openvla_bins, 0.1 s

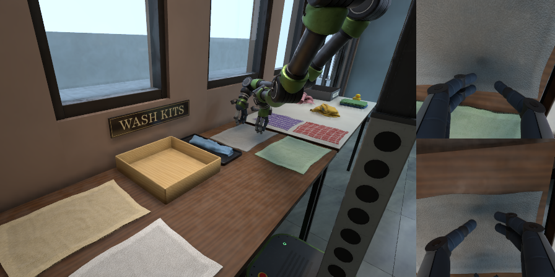R 200 -104 1456, -5 91 41, 64 -29 71, 31, tips 0 -25 145, 12 23 146, -12 23 146. L 314 -51 1354, -5 91 41, 65 -28 71, 30, tips 0 24 146, 12 -24 147, -12 -24 147. Base. Camera 546, 4 -91 -41

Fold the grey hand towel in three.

128 133 130 128 128 128 63 128 128 128 128 128 128 128 128 128 129 132 131 128 128 128 62 128 128 128 128 128 128 128 128 128 128 128 128
